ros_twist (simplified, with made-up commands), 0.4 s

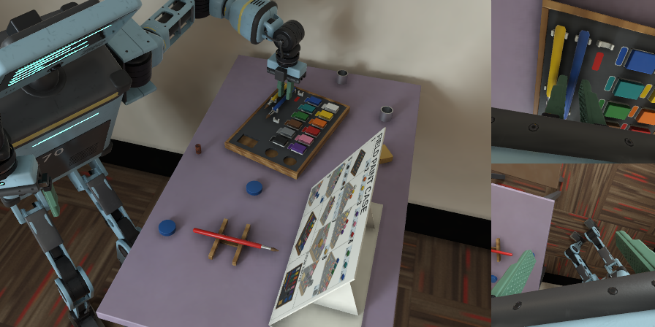R 404 -201 325, 0 0 -100, -52 -85 0, 110. L 247 660 52, -1 0 -100, 97 25 -1, 18. Base. Camera 1124 -297 1060, -52 47 -71, 68 74 -1

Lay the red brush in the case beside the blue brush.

right_twist: {linear: {x: 0.000, y: 0.000, z: 0.000}, angular: {x: 0.00, y: 0.00, z: 0.00}}
right_gripper: {position: 0.110}
left_twist: {linear: {x: 0.066, y: -0.134, z: 0.110}, angular: {x: -0.01, y: 0.00, z: -0.42}}
left_gripper: {position: 0.036}
cmd_vel: {linear: {x: 0.000, y: 0.000}, angular: {z: 0.000}}
